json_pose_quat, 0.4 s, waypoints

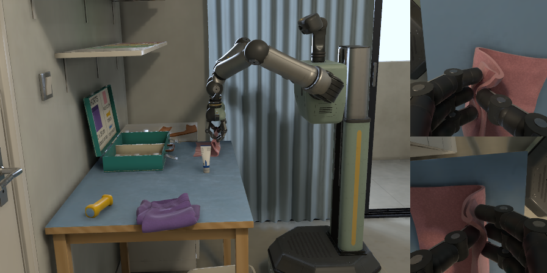R 532 -97 862, -2 0 -100, -100 -1 2, 3, tips 0 -8 143, 23 5 144, 0 13 147, -23 8 145. L 539 86 861, -1 0 -100, 100 -1 -1, 2, tips 0 7 142, 23 -6 144, 0 -13 146, -23 -7 145. Base. Camera 581 2034 1352, 1 -97 -24, -100 0 -3
{"right": {"position": [0.532, -0.097, 0.862], "rotation": [0.007, 0.709, -0.705, -0.009], "gripper": 0.003, "thumb": [0.000, -0.008, 0.143], "index": [0.023, 0.005, 0.144], "middle": [0.000, 0.013, 0.147], "ring": [-0.023, 0.008, 0.145]}, "left": {"position": [0.539, 0.086, 0.861], "rotation": [0.005, -0.710, -0.705, 0.005], "gripper": 0.002, "thumb": [0.000, 0.007, 0.142], "index": [0.023, -0.006, 0.144], "middle": [0.000, -0.013, 0.146], "ring": [-0.023, -0.007, 0.145]}, "base": [0.000, 0.000, 0.000]}

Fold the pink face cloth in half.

{"right": {"position": [0.555, -0.097, 0.847], "rotation": [0.028, 0.709, -0.704, -0.026], "gripper": 0.000, "thumb": [0.000, 0.001, 0.138], "index": [0.023, 0.004, 0.143], "middle": [0.000, 0.004, 0.144], "ring": [-0.023, 0.005, 0.144]}, "left": {"position": [0.562, 0.088, 0.846], "rotation": [0.023, -0.707, -0.706, 0.020], "gripper": 0.000, "thumb": [0.000, -0.001, 0.139], "index": [0.023, -0.005, 0.143], "middle": [0.000, -0.005, 0.144], "ring": [-0.023, -0.005, 0.144]}}
